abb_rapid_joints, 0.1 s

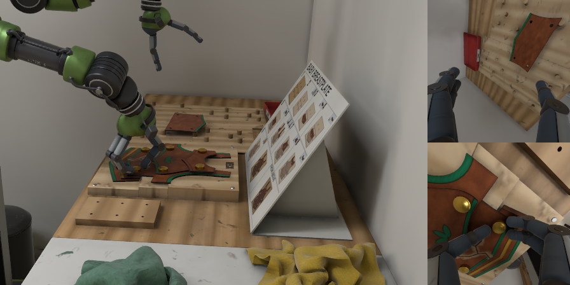R joints 4 -20 94 34 -47 123, 360 -196 4, -2 0 -100, -81 -59 1, 24, tips 0 -21 130, 12 20 131, -12 20 131. L joints 7 -13 121 0 -111 0, 442 269 196, 58 8 -81, -80 -11 -59, 126, tips 0 75 145, 12 -74 147, -12 -74 147. Torso joints 832. Base. Camera 465 -1261 453, 6 94 -33, 100 -5 4
T_ROB_R: MoveAbsJ [4.2,-19.9,93.6,34.1,-47.4,122.6], vmax, fine, tool0;
T_ROB_R: g_MoveTo 23.7;
T_ROB_R: Set_thumb [0.0,-20.7,129.7];
T_ROB_R: Set_index [11.5,20.1,130.9];
T_ROB_R: Set_middle [-11.5,20.0,130.6];
T_ROB_L: MoveAbsJ [7.3,-13.1,120.6,-0.2,-111.3,0.4], vmax, fine, tool0;
T_ROB_L: g_MoveTo 126.1;
T_ROB_L: Set_thumb [0.0,75.2,145.4];
T_ROB_L: Set_index [11.5,-74.1,146.5];
T_ROB_L: Set_middle [-11.5,-74.1,146.5];
Set_torso [831.9];
Set_base [0.0,0.0,0.0];

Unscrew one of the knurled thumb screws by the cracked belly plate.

T_ROB_R: MoveAbsJ [0.9,-21.2,94.1,25.6,-38.5,140.0], vmax, fine, tool0;
T_ROB_R: g_MoveTo 23.3;
T_ROB_R: Set_thumb [0.0,-20.3,129.0];
T_ROB_R: Set_index [11.5,19.4,130.8];
T_ROB_R: Set_middle [-11.5,19.8,130.5];
